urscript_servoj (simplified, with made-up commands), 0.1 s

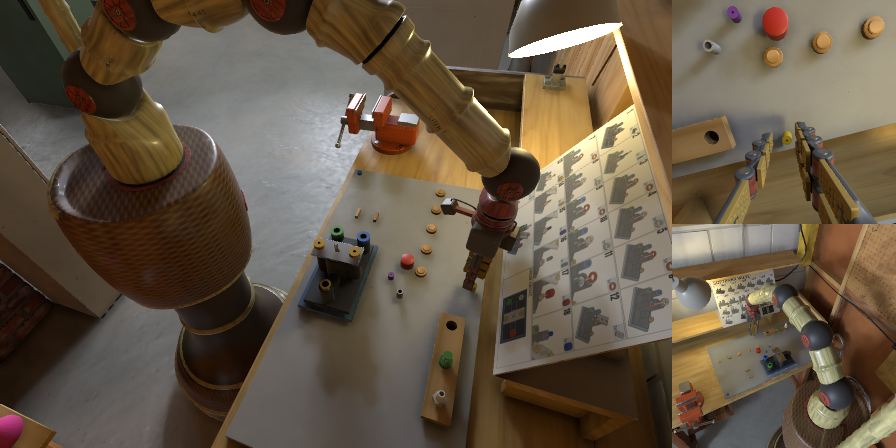R joints 37 50 25 58 0 48 16, 613 -444 851, -1 0 -100, 80 61 -1, 29. Torso joints 290. Base. Camera 244 -775 1522, 17 65 -74, 94 -34 -8
servoj([0.6510, 0.8678, 0.4394, 1.0099, -0.0053, 0.8307, 0.2728])
rq_move(199)
set_torso([0.290])
set_base([0.000, 0.000, 0.0000])

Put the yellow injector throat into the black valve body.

servoj([0.6508, 0.8831, 0.4338, 0.9926, -0.0002, 0.8222, 0.1943])
